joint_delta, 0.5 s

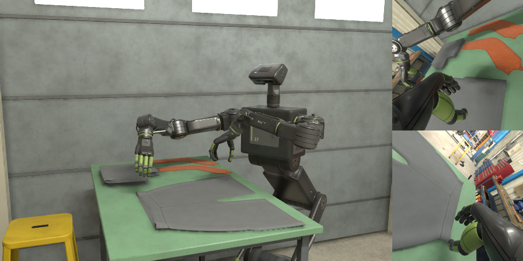R joints 80 33 -60 58 84 -71 -35, 659 -219 917, 9 -6 -99, 61 79 1, 48, tips 15 15 124, 21 78 125, 4 78 125, -12 79 122, -27 81 109. L joints 91 24 -79 121 79 -66 30, 344 -62 943, 0 0 -100, -34 94 0, 47, tips 15 -16 124, 21 -78 125, 4 -78 125, -12 -79 122, -27 -81 109. Torso joints 322. Base. Camera 1630 941 1329, -73 -66 -16, -67 74 0

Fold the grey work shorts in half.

R489485503470504509463500t500501499i500500500m500500500r500500500 L452471489489563539296501t500500499i500500500m500500500r500501500l500500500 B500500500
